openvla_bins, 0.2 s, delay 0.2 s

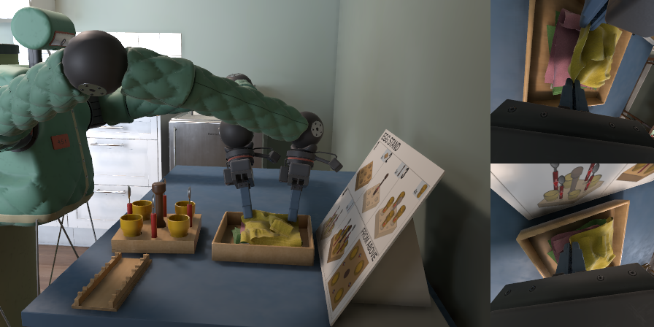R 111 124 1100, -15 98 -9, -8 -10 -99, 3. L 7 119 1112, 13 96 -24, -7 -23 -97, 2. Base. Camera 419, 2 -98 -22

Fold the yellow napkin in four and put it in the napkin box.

128 129 129 128 128 128 14 128 129 129 128 128 128 0 128 128 128
